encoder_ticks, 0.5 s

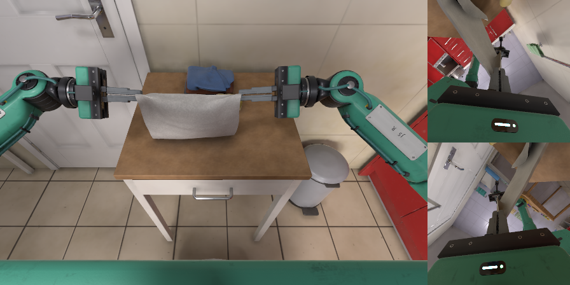R joints 41 46 -39 117 -59 46 -99, 515 -70 983, 5 99 -11, -66 -5 -75, 2. L joints 37 61 -35 113 -37 53 -117, 512 180 983, 4 -100 -9, 66 -4 75, 3. Torso joints 516. Base. Head 0 52. Camera 129 1 1299, 61 0 -79, 0 -100 0
2516,2576,1607,3378,1372,2571,925,2,2464,2741,1654,3336,1628,2648,712,3,516,0,0,2048,2049,2640

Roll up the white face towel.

2544,2623,1646,3383,1474,2566,1092,0,2578,2730,1587,3364,1649,2580,951,0,516,0,0,2048,2049,2639
